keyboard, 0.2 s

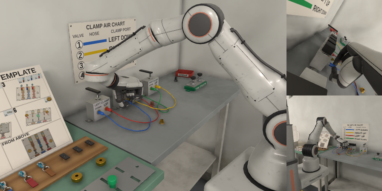R -61 451 1001, 16 96 23, 63 -28 72, 0, tips 24 54 153, 26 80 155, 9 64 89, -14 61 79, -31 59 72. Base. Camera 479, 0 38 93, 100 0 0

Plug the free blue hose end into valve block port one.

> a4 w3
